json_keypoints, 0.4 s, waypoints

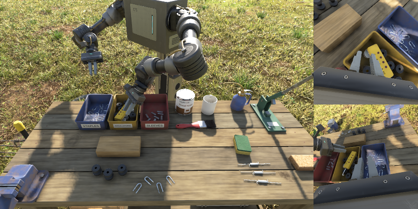R 492 -27 237, 48 70 -54, 81 -59 -5, 13. L 476 227 108, 58 -15 -80, -23 -97 1, 24. Camera 843 809 711, -55 -54 -64, -70 71 0
{"right": {"points": [434.8, -110.1, 301.3, 478.6, -16.9, 237.6, 505.3, -36.3, 236.1]}, "left": {"points": [406.4, 244.2, 204.7, 470.5, 205.2, 108.5, 480.9, 248.4, 108.1]}}

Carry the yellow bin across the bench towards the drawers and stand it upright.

{"right": {"points": [357.2, -47.2, 194.0, 413.9, 35.2, 125.7, 437.6, 12.0, 125.4]}, "left": {"points": [427.6, 321.1, 200.2, 469.7, 253.8, 107.5, 499.4, 286.9, 107.6]}}
